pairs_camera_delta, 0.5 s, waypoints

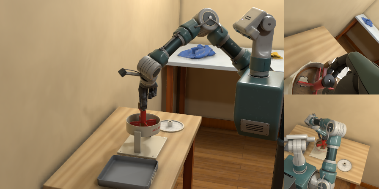R 6 45 1696, -2 94 35, -2 -35 94, 31, tips 15 23 124, 24 70 126, 6 70 126, -10 40 66, -21 39 59. Base. Camera 826, 0 -94 -35

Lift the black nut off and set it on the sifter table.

position x=+0 y=+1 z=+1 rotation rx=-0.4 ry=+28.7 rz=+10.1 grip=-8 thumb thumb_x=+0 thumb_y=+5 thumb_z=+0 index index_x=+0 index_y=-6 index_z=-1 middle middle_x=+0 middle_y=-5 middle_z=+0 ring ring_x=+0 ring_y=+0 ring_z=+0 little little_x=+0 little_y=+1 little_z=-1 | base forward=+0 left=-1 turn_left=+0.0
